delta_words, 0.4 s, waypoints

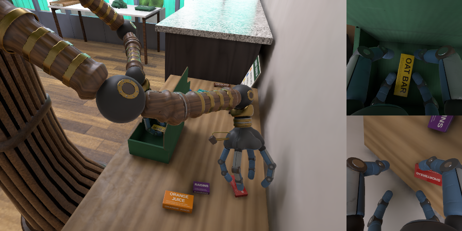R 267 580 418, 9 80 -60, 61 43 67, 96, tips 0 -58 179, 58 0 179, 0 58 179, -58 0 179. L -10 630 740, 48 87 -10, 46 -35 -82, 68, tips 0 44 179, 44 0 179, 0 -44 178, -44 0 178. Base. Camera 1465, 2 60 80, 100 -3 0

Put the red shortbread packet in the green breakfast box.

R right 2 down 35 tipaway 0 close 9t500504499i495500499m500495499r505500499 L up 64 away 8 tipaway 0 open 2t500500499i500500500m500498501r498500501
